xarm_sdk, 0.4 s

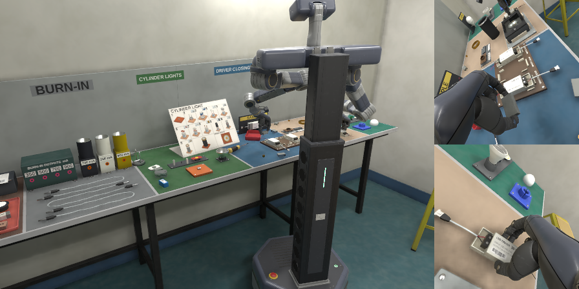R 526 -483 27, 0 0 -100, 37 -93 0, 40, tips 15 18 124, 24 74 125, 6 73 125, -10 40 65, -21 39 59. L 383 101 116, 0 0 -100, -50 86 0, 24, tips 15 -20 124, 15 -73 125, 6 -45 62, -10 -43 56, -22 -42 51. Base. Camera -1352 673 733, 92 -15 -36, -17 -98 -3
right.set_servo_cartesian([526.2, -482.9, 26.6, -179.8, -0.3, 21.6])
right.set_gripper_position(358)
right.move_thumb(15.4, 18.2, 124.1)
right.move_index(23.8, 73.7, 125.2)
right.move_middle(6.1, 73.5, 125.3)
right.move_ring(-9.9, 40.1, 65.2)
right.move_little(-21.4, 38.9, 58.9)
left.set_servo_cartesian([383.0, 100.9, 116.5, -180.0, -0.1, -149.8])
left.set_gripper_position(213)
left.move_thumb(15.4, -19.8, 124.5)
left.move_index(15.5, -73.0, 125.4)
left.move_middle(6.5, -44.7, 62.5)
left.move_ring(-10.4, -42.9, 55.9)
left.move_little(-22.3, -41.6, 50.6)
base.move(0.0, 0.0, 0.0)

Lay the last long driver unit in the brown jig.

right.set_servo_cartesian([526.5, -483.3, 46.5, -179.8, -0.3, 21.6])
right.set_gripper_position(216)
right.move_thumb(16.1, 36.0, 121.3)
right.move_index(22.5, 64.6, 124.2)
right.move_middle(5.9, 64.5, 123.2)
right.move_ring(-9.9, 40.1, 60.6)
right.move_little(-20.3, 39.9, 54.9)
left.set_servo_cartesian([383.0, 101.0, 116.5, -179.9, -0.1, -149.8])
left.set_gripper_position(80)
left.move_thumb(16.2, -36.3, 121.3)
left.move_index(17.0, -55.9, 121.7)
left.move_middle(6.5, -44.8, 62.4)
left.move_ring(-10.7, -42.4, 55.7)
left.move_little(-21.8, -41.7, 51.0)
base.move(-0.1, 0.3, 0.0)
